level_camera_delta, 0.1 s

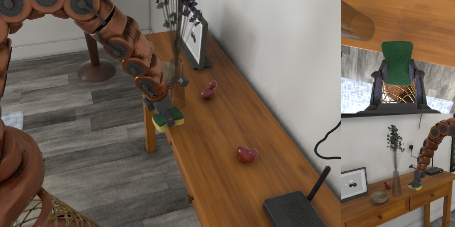R -5 720 737, 22 96 19, 50 6 -87, 44. Camera 793, 1 69 72, 100 -1 0

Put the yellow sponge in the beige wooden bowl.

R500500501500500500497
